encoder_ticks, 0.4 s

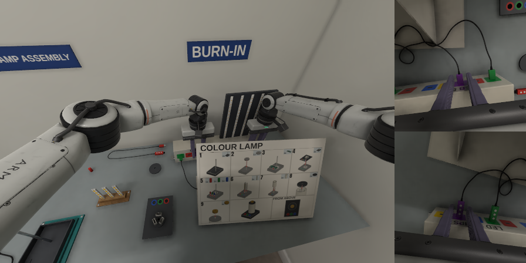R joints 88 31 -106 55 99 -75 13, 601 -282 63, 0 1 -100, -18 98 1, 32. L joints 89 -3 -109 47 -75 76 -122, 556 -3 65, -4 -1 -100, -18 98 0, 32. Torso joints 384. Base. Head 0 41. Camera 155 0 561, 75 0 -66, 0 -100 0
3054,2397,839,2679,3175,1196,2197,32,3059,2011,803,2580,1192,2915,665,32,384,0,0,2048,2048,2518

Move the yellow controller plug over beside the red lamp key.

3178,2451,834,2819,3206,1108,2284,32,3199,2116,806,2786,1229,2944,738,32,385,0,0,2048,2049,2518
